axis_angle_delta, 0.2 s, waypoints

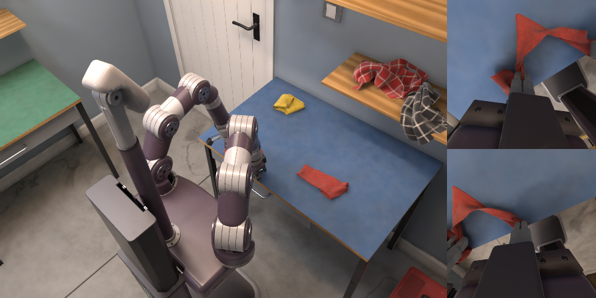R 425 43 785, 13 0 -99, -27 -96 -3, 2. L 455 189 783, 17 -11 -98, -72 -69 -5, 6. Base. Camera -250 -601 2066, 40 51 -76, 71 -70 -9

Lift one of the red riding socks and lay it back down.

right position: -1.4 -0.7 -0.2; rotation: -0.61 0.78 0.14 2.9; gripper: 0.1
left position: -0.9 0.2 0.2; rotation: 0.10 0.97 -0.20 0.5; gripper: 0.4
base: -0.6 0.0 0.0
